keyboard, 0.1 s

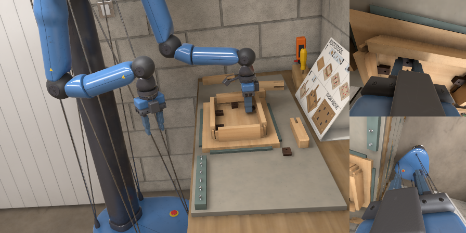R -149 586 1107, 0 100 0, -90 0 -44, 40. L 222 693 1398, 0 100 0, -8 0 -100, 27. Base. Camera 753, -6 44 89, 99 13 0

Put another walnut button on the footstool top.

L> d1 f3 x27
